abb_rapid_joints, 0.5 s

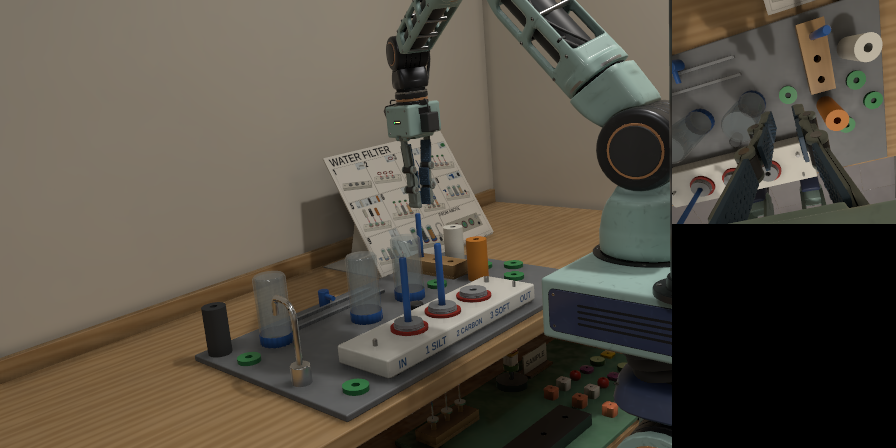R joints -5 36 -29 85 18 64 -28, 556 -146 1060, -1 0 -100, -1 -100 0, 24. Torso joints 418. Base. Camera -394 953 1353, 72 -66 -22, -69 -72 -11
MoveAbsJ [-4.5,36.0,-29.5,85.3,18.4,64.3,-27.8], vmax, fine, tool0;
g_MoveTo 23.8;
Set_torso [418.2];
Set_base [0.0,0.0,0.0];

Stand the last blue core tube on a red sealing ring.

MoveAbsJ [6.8,51.2,-27.0,58.7,21.2,74.4,-29.7], vmax, fine, tool0;
Set_base [-0.2,0.0,0.0];
